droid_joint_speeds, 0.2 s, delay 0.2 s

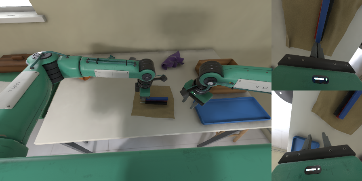R joints 92 67 -104 133 -98 80 -57, 409 -287 72, 0 1 -100, 84 54 0, 38. L joints 81 11 -95 102 80 -85 -1, 473 -64 41, 0 0 -100, -100 5 0, 2. Torso joints 569. Head -3 53. Camera 129 -6 571, 60 -3 -80, -5 -100 0

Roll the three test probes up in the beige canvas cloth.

[0.00, 0.00, 0.00, 0.00, 0.00, 0.00, 0.00, 0.66, -0.01, -0.01, -0.01, -0.02, -0.01, 0.01, -0.09, 1.00, 0.000, 0.00, 0.00]
